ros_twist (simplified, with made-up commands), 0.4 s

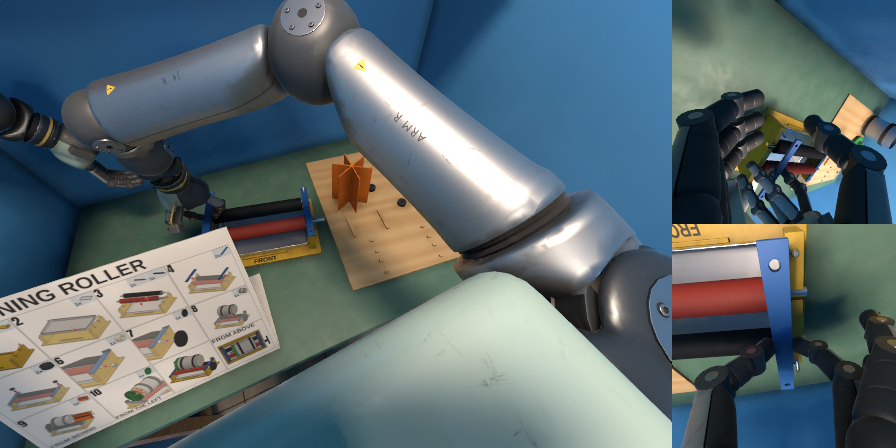R 596 83 941, 22 -4 -98, 25 97 1, 12, tips 0 -16 144, 23 77 146, 0 14 146, -23 88 141. L 758 189 1010, 17 -51 -85, 27 -80 53, 38, tips 0 29 145, 23 -27 147, 0 -27 147, -23 -27 146. Base. Head -27 54. Camera 122 -32 1415, 53 -27 -81, -45 -89 0

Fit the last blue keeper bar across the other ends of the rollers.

right_twist: {linear: {x: 0.012, y: 0.033, z: -0.020}, angular: {x: 0.03, y: 0.01, z: 0.00}}
right_gripper: {position: 0.001}
right_thumb: {thumb_x: 0.000, thumb_y: 0.000, thumb_z: 0.000}
right_index: {index_x: 0.000, index_y: 0.000, index_z: 0.000}
right_middle: {middle_x: 0.000, middle_y: 0.000, middle_z: 0.000}
right_ring: {ring_x: 0.000, ring_y: 0.000, ring_z: 0.000}
left_twist: {linear: {x: 0.000, y: 0.000, z: 0.000}, angular: {x: 0.00, y: 0.00, z: 0.00}}
left_gripper: {position: 0.039}
left_thumb: {thumb_x: 0.000, thumb_y: 0.000, thumb_z: 0.000}
left_index: {index_x: 0.000, index_y: 0.000, index_z: 0.000}
left_middle: {middle_x: 0.000, middle_y: 0.000, middle_z: 0.000}
left_ring: {ring_x: 0.000, ring_y: 0.000, ring_z: 0.000}
cmd_vel: {linear: {x: 0.000, y: 0.000}, angular: {z: 0.000}}
head: {pan: 0.00, tilt: 0.00}
